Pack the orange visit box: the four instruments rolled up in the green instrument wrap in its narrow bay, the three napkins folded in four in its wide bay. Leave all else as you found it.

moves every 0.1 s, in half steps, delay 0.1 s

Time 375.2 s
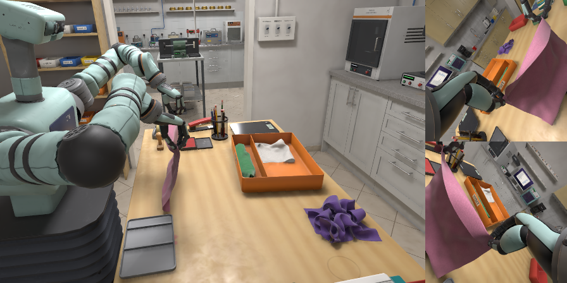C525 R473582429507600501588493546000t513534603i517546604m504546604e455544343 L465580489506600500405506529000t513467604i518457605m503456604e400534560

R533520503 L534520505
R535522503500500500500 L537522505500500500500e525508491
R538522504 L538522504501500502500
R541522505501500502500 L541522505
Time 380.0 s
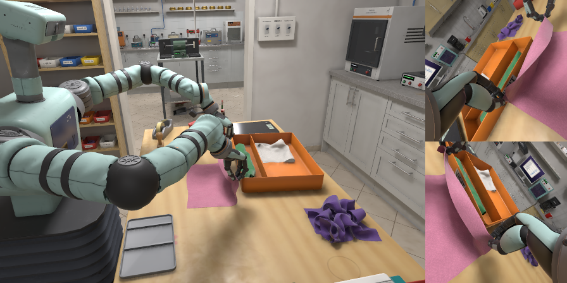C525 R513612435500600500588500547000t513534603i517546604m504546604e463564355 L507609496499600500404500529000t513467604i518457605m503456604e427552548

hold
hold
L499498498
hold
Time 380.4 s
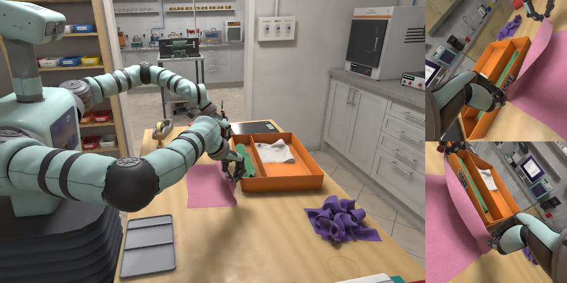C525 R512613434500600500589500547000t513534603i517546604m504546604e462564354 L505610495499600500404499529000t513467604i518457605m503456604e426552549

hold
hold
R489496498 L489496498
R482498497 L480498499
R475498495 L472498497
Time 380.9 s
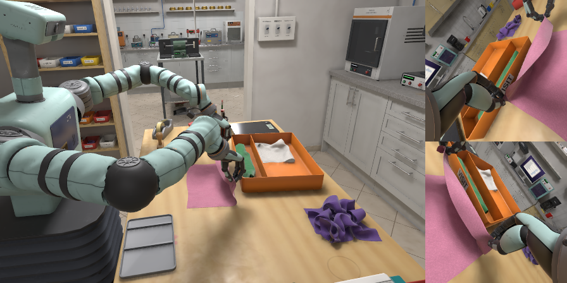C525 R512613434500600500588500547000t513534603i517546604m504546604e462564354 L505610495499600500404499529000t513467604i518457605m503456604e426552549

R468500494 L465500497
R465500494498498501500 L462502496500502500500
R466500495 L463502498
R468502494 L465504497
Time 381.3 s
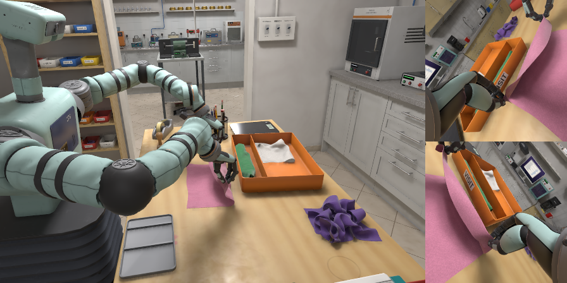C525 R505613433500600500588500547000t513534603i517546604m504546604e461563351 L498611495500600500404500529000t513467604i518457605m503456604e423551552

R468504494 L467506497500500500500
R468506494 L466508495
R471508495 L466510495
R471512495 L467514497
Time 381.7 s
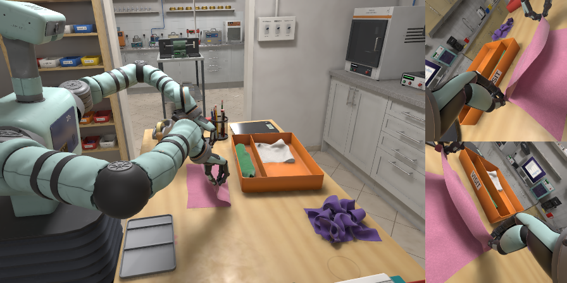C525 R499615432500600500588500547000t513534603i517546604m504546604e460563349 L491613494500600500404500529000t513467604i518457605m503456604e419551555

R471514495 L468516499
R473514496 L470518498
R473516496 L472520497
R475518495e496520493 L473522498
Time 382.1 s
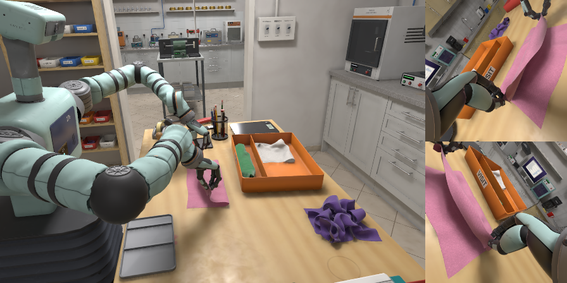C525 R493618432500600500588500547000t513534603i517546604m504546604e460565347 L484617494500600500404500529000t513467604i519456605m503457604e416553557

R478518495 L475524497
R479520497 L477524498
R479522497 L478524500
R483518496 L483520499
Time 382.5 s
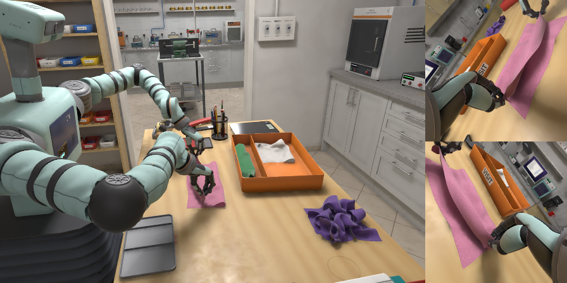C525 R488623431500600500588500547000t513534603i517546605m504546604e459568346 L479622493500600500404500530000t513467604i519456605m503457604e415556558

R489512498 L487516499
R493504497
R496500498 L497500499
hold
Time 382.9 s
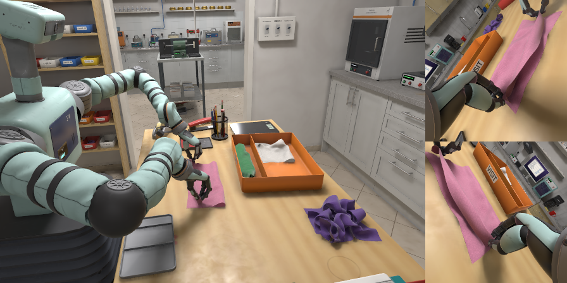C525 R486626431500600500588501547000t513534603i517546605m504546604e459570346 L477626493500600500404500530000t513467604i519456605m503457604e414558559

hold
hold
R499498498499500503500 L497500499
R502500499497500507500 L497502499
